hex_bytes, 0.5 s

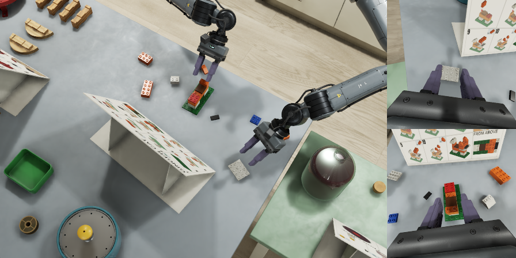R 38 1379 912, -37 67 -64, -86 1 51, 42. L 188 1396 606, -64 66 -40, -53 0 85, 42. Camera 1484, 0 89 45, 100 0 0

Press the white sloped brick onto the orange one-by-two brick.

85DC057DCA7F7A95A57E68018018018008008008EC
